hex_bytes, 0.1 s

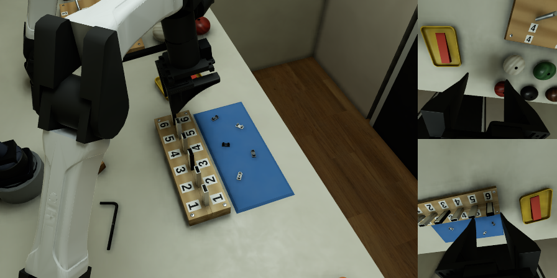R -90 523 532, 7 100 1, -33 2 95, 52. L -106 510 811, -1 100 2, -29 -2 96, 75. Camera 619, -2 77 64, 100 2 0

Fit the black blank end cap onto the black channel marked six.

8257BF7447DD7E07FC002800800800800800800000
